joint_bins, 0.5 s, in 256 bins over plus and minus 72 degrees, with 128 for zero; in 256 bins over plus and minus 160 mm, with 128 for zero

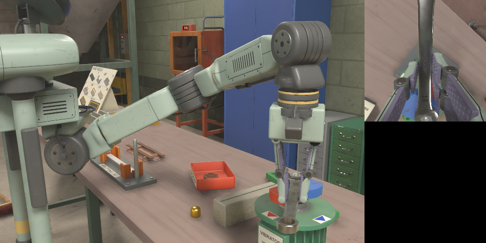R joints 35 116 85 61 69 106 43, 443 -558 204, 0 0 -100, -60 80 0, 19. Torso joints 619. Base. Camera -36 -959 469, 52 82 -23, 84 -54 -2

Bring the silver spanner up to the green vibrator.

120 127 121 143 126 128 146 1 128 128 128 128
